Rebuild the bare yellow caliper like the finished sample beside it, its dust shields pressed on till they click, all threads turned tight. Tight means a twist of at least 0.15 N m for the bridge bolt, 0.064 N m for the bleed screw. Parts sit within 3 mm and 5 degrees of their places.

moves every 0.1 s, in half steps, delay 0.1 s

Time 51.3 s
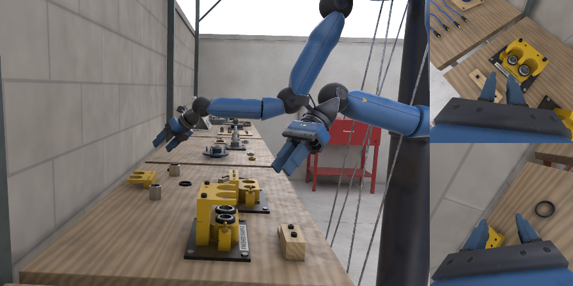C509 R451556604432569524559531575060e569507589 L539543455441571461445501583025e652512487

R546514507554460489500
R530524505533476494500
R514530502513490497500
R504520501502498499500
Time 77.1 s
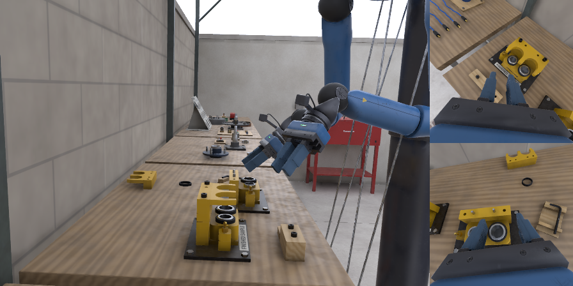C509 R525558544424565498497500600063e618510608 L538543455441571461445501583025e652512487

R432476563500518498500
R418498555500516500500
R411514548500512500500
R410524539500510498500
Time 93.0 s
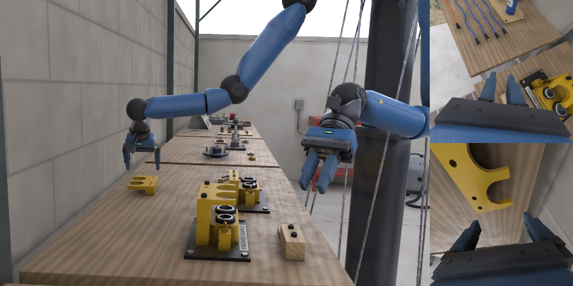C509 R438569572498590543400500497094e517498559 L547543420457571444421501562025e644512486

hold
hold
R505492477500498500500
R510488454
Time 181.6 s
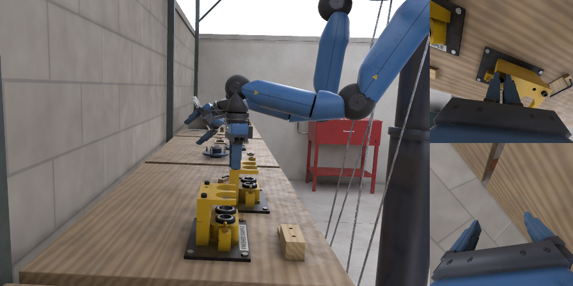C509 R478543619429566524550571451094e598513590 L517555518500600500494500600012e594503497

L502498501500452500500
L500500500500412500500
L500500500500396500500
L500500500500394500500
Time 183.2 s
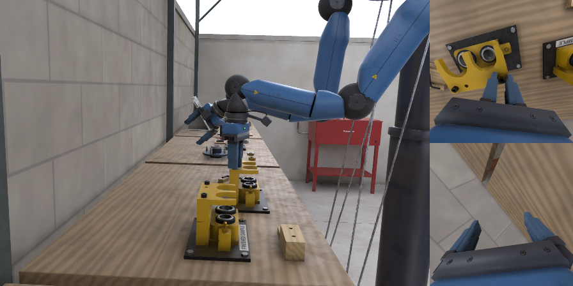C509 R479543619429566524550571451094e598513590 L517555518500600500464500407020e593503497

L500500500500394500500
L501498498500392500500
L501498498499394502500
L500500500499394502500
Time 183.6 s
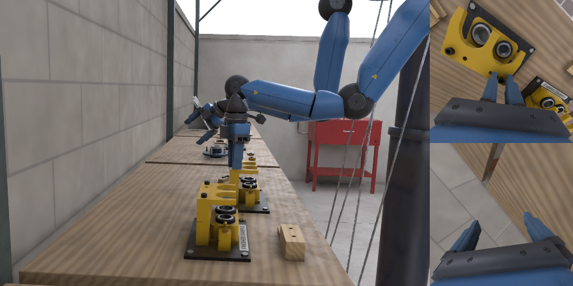C509 R479543619429566524550571451094e598513590 L517555518500600500544499410020e593503497

L500500500500394500500
L500500500502394501500
L500500500502394501500
L502500501500394500500
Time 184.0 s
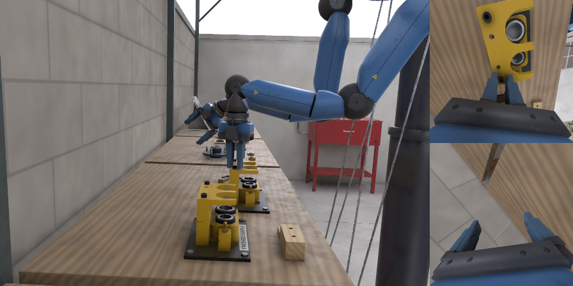C509 R479543619429566524550571451094e598513590 L517555518500600500595500469020e593503497

L502498501500394500500
L500498500500394500500
L500500500500394500500
L500500500500400500480
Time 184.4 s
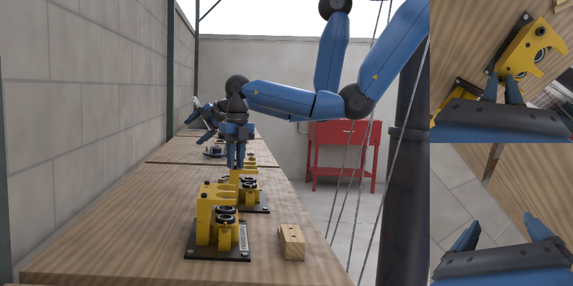C509 R479543619429566524550571451094e598513590 L517555518500600500588500548020e593503497

L500500500500434500500
L500498500500472500500
hold
L502498501500498500500
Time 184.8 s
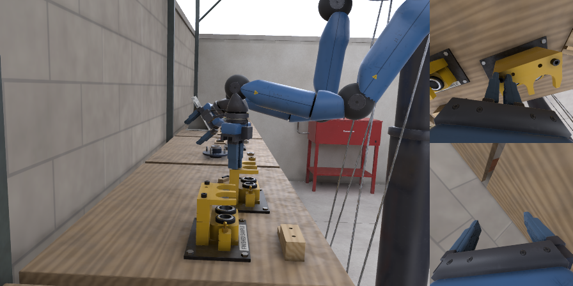C509 R479543619429566524550571451094e598513590 L517555518500600500553500585012e593503497

hold
hold
hold
hold
L502498501500546500500
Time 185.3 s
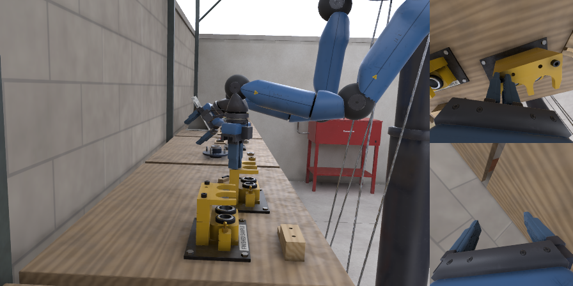C509 R478543619429566524550571451094e598513590 L517555518500600500552500585011e593503497

L502500501500592500500
L502500501500606500500
L502500501500608500500
L502500501500608500500
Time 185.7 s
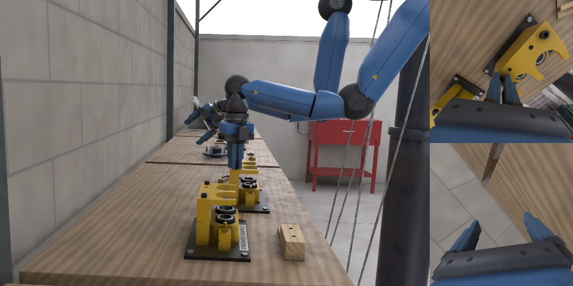C509 R478543619429566524550571451094e598513590 L517555518500600500593500536011e593503497

L502498501500608500500
L502498501500608500500
L502498501500608500500
L504498501500608500500
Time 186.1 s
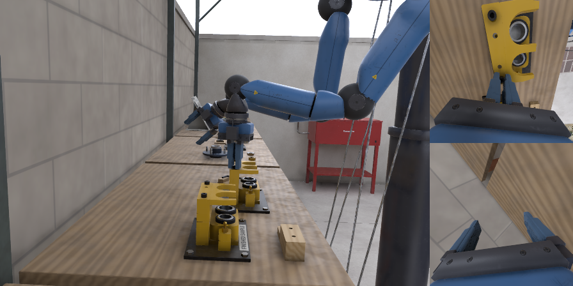C509 R478543619429566524550571451094e598513590 L516555518500600500590500456011e593503497

L504498501500608500500
L504500501500608500500
L504500501500608500500
L504500501500608500500
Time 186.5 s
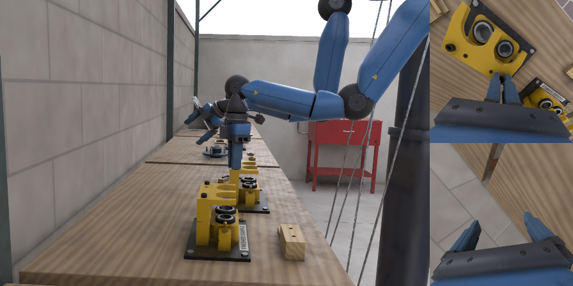C509 R478543619429566524550571451094e598513590 L516555518499600500529500404011e594503497

L504500501499608498500
L504500501499606498500
L504500499500606500500
L504500499500608500500
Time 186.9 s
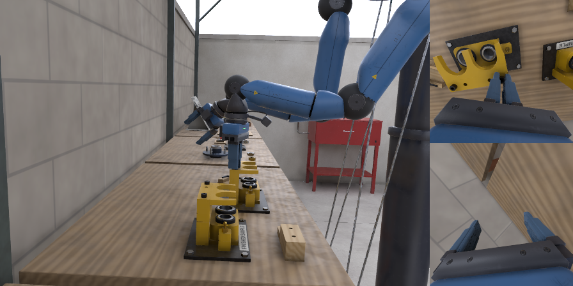C509 R478543619429566524550571451094e598513590 L516555518500600500450500413011e593503497

L504498499499608498500
L504498499498608499500
L504498499500608500500
L502498499500608500500
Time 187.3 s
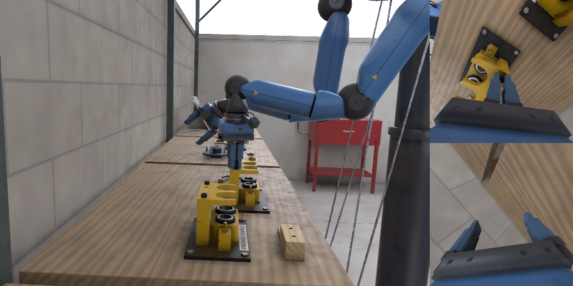C509 R478543619429566524550571451094e598513590 L516555518500600500402500478011e594503497

L502500499500608500500
L502500499498608499500
L502500499498608499500
L502500499500608500500
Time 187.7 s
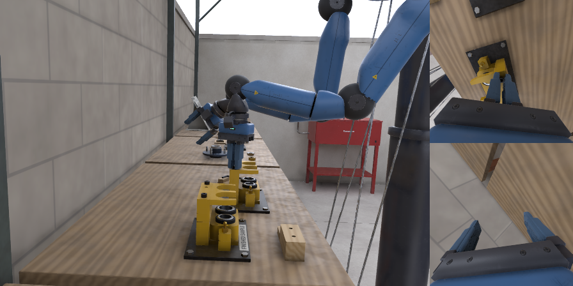C509 R479543619429566524550571451094e598513590 L517555518500600500418500557011e594503497

L502500499501606498500
L502500499501606498500
L502498501500600500510
L502498501500558500509
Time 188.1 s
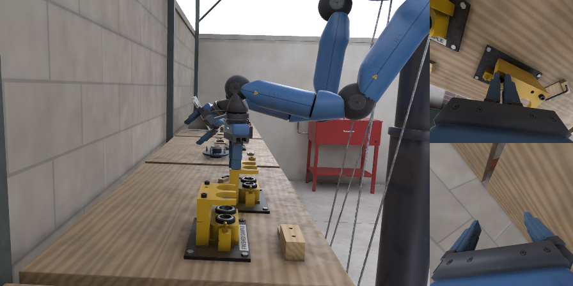C509 R479543619429566524550571451094e598513590 L517555518500600500484500599011e593503497

L502498501500506500500
L502498501500454500500
L500498500500414500500
L500500500500398500500
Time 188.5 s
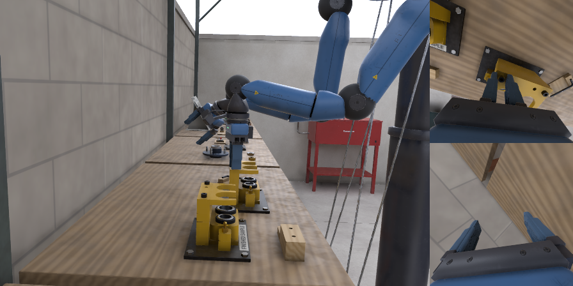C509 R479543619429566524550571451094e598513590 L517555518500600500476500597020e594503497

L500500500500396500500
L500500500500398500500
L500498500500398500500
L500498500500396500500
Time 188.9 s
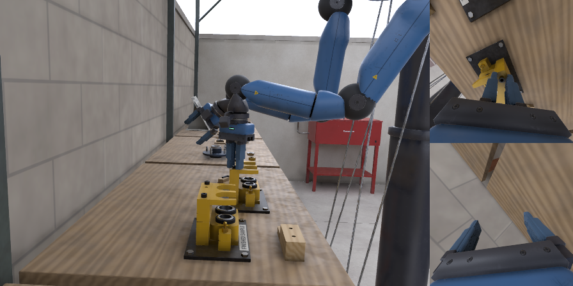C509 R479543619429566524550571451094e598513590 L517555518500600500414500552020e594503497

L500498500500396500500
L500500500500396500500
L500500500500396500500
L500498500500396500500
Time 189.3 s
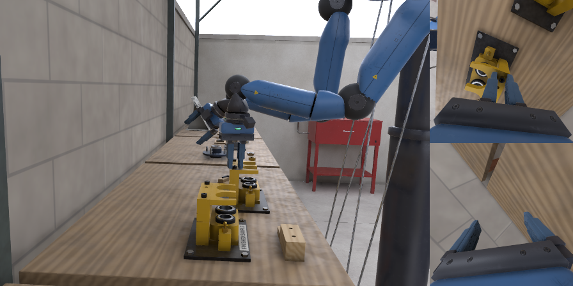C509 R479543619429566524550571451094e598513590 L517555518500600500403500475020e593503497

L500498500500396500500
L500500500500396500500
L502500501500396500500
L502498501500396500500
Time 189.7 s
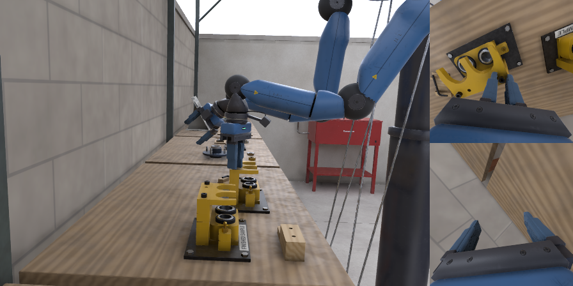C509 R479543619429566524550571451094e598513590 L517555518500600500450500413020e593503497

L501498498500398500500
L501500498500396500500
L500500500500396500500
L500500500500396500500
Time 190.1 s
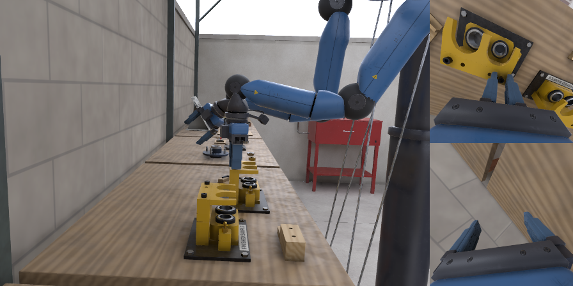C509 R479543619429566524550571451094e598513590 L517555518500600500527500404020e593503497

L500498500500396500500
L500498500500396500500
L500498500499396502500
L500500500499396502500
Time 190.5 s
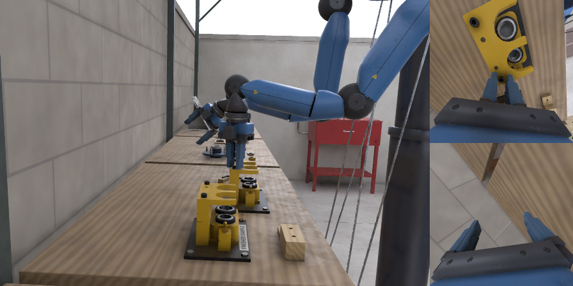C509 R479543619429566524550571451094e598513590 L517555518500600500588500452020e593503497

L502500501500398500500
L502498501500396500500
L500498500500402500480
L500500500500436500500
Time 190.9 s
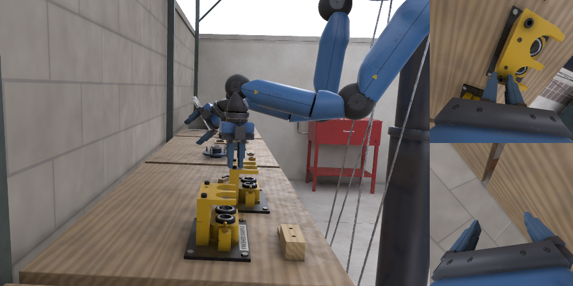C509 R479543619429566524550571451094e598513590 L517555518500600500596500528020e593503497

L500500500500472500500
hold
L500500500500498500500
L502500501
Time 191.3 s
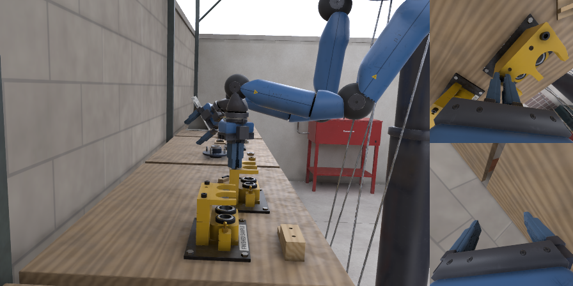C509 R479543619429566524550571451094e598513590 L516555518500600500588500547011e593503497

hold
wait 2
L502500501500544500500
L502500501500588500500
L502500501500602500500
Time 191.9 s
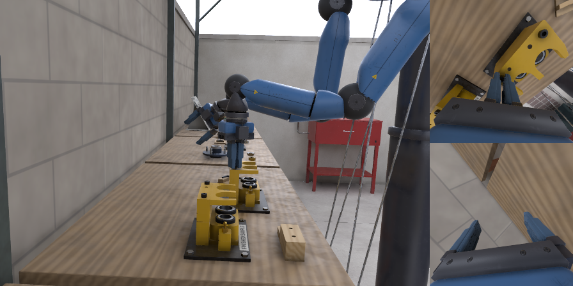C509 R479543619429566524550571451094e598513590 L516555518500600500594500535010e593503497

L502500501500604500500
L502500501500604500500
L502500501501604498500
L502500501501604498500
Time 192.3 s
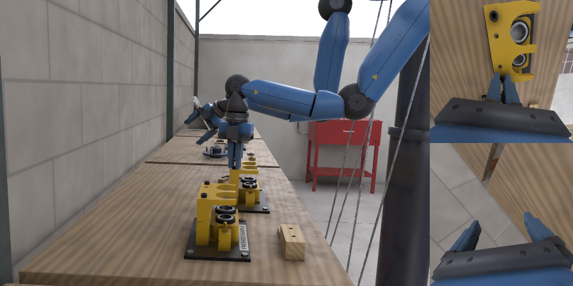C509 R479543619429566524550571451094e598513590 L516555518499600500591500459010e594503497

L502500501500604500500
L502500501500604500500
L504500501500604500500
L504500501500604500500
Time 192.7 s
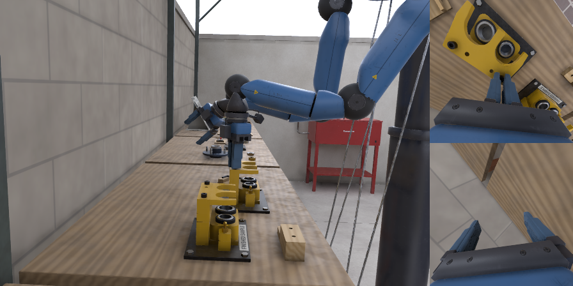C509 R478543619429566524550571451094e598513590 L516555518500600500534500406010e593503497

L504500501498604499500
L504500501498604499500
L502500501501604498500
L502500501501604498500
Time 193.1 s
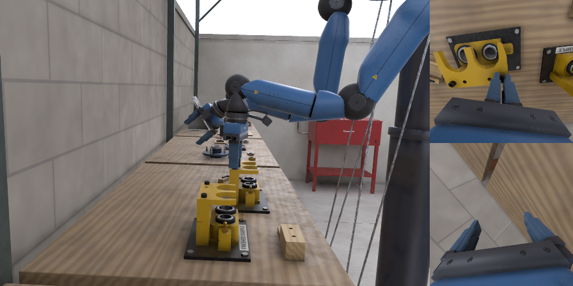C509 R478543619429566524550571451094e598513590 L516555518499600500457499410010e594503497

L502500501498604499500
L502500501498606499500
L502500501500600500500
L502500501500562500500
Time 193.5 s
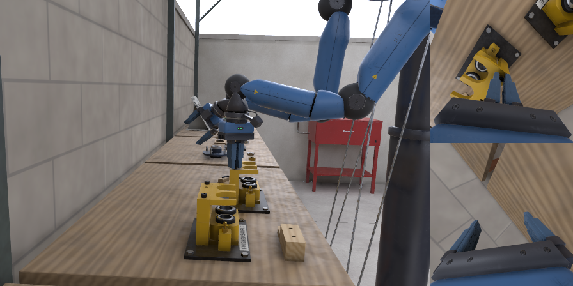C509 R479543619429566524550571451094e598513590 L516555518500600499406500467012e593503497

L502500499500522500500
hold
hold
L502500501500500500510
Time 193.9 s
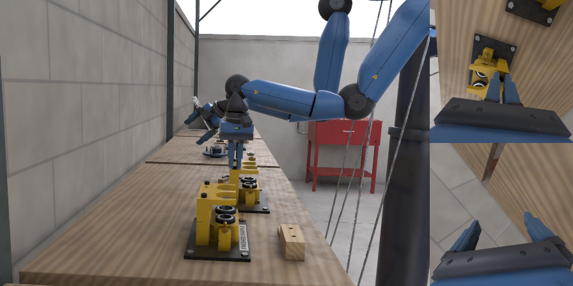C509 R479543619429566524550571451094e598513590 L516555518500600500400500494012e594503497

L502500501500500500508
hold
hold
L500498500500500500500
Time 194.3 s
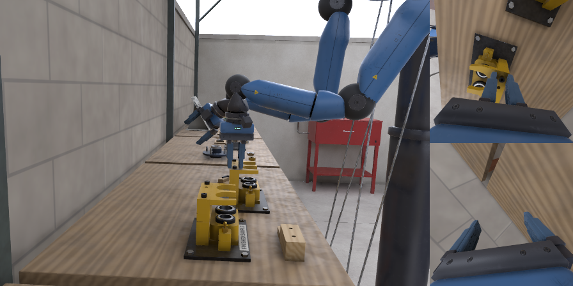C509 R479543619429566524550571451094e598513590 L517555518500600500400500494020e594503497

hold
L500494500
L500488500
L503478497500500500520
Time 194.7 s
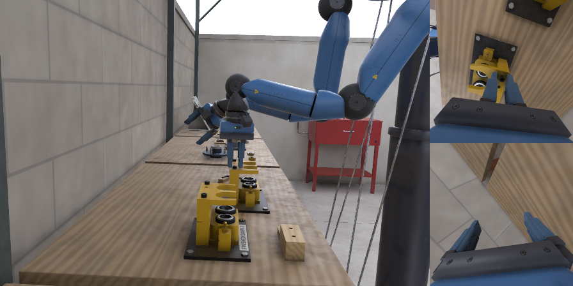C509 R479543619429566524550571451094e598513590 L517554518500600500400500494020e594503497

L510466484502498509500
L523458467503496519500
L537468445503494530500
L547480430503492536500
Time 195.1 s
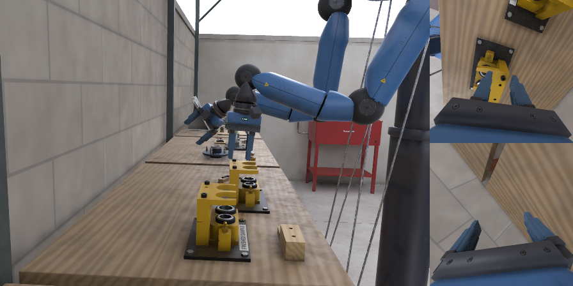C509 R478543619429566524550571451094e598513590 L520547513490599501401490492040e599506494

L553490423504488540500
L553494423502486542500
L551496422499486543500
L551494422497484543500
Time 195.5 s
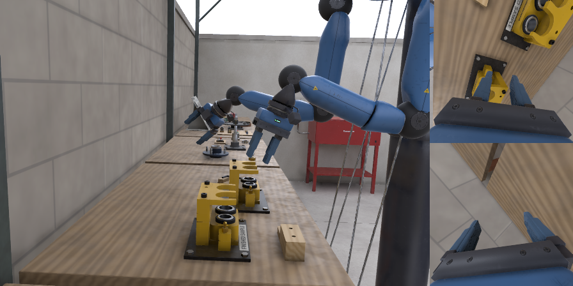C509 R479543619429566524550571451094e598513590 L531544496460592501410461483040e627513487

L551494424494482540500
L547494431493484535500
L534496447495486528500
L524498465495490517500
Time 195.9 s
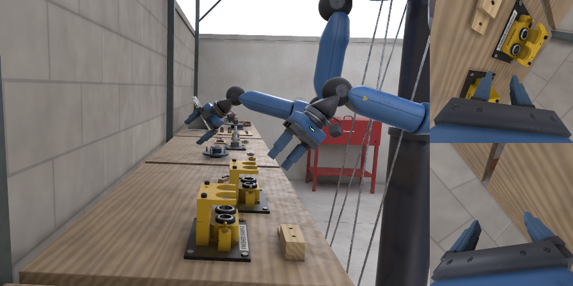C509 R479543619429566524550571451094e598513590 L542543481437577491427437475040e656511485

L511498482
L501500496499498502500
hold
hold
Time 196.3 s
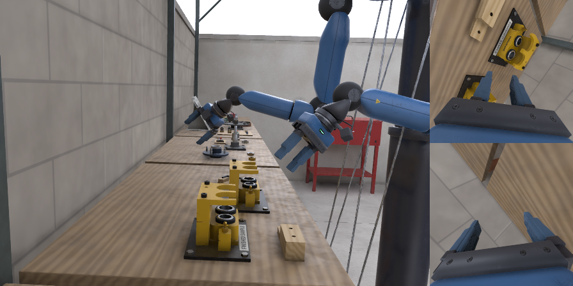C509 R479543619429566524550571451094e598513590 L544543478432573488432432473040e663509486

hold
hold
hold
hold
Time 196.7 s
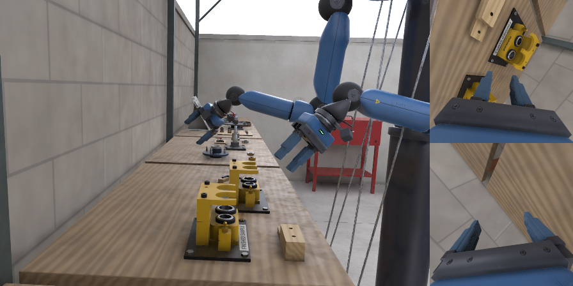C509 R479543619429566524550571451094e598513590 L544543478433573488432432473040e663509486

L500500500
hold
hold
hold
hold
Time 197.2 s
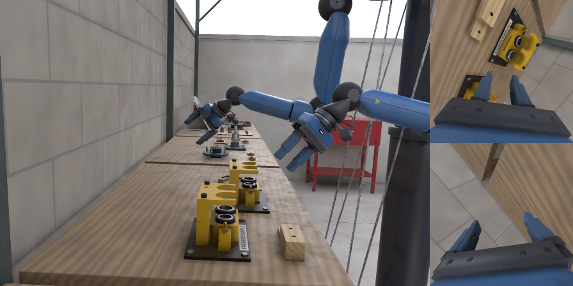C509 R479543619429566524550571451094e598513590 L544543478433573488432432473040e663509486

hold
hold
hold
hold
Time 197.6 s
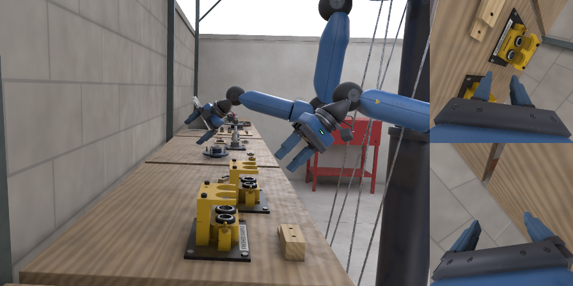C509 R479543619429566524550571451094e598513590 L544543478433573488432432473040e663509486

done
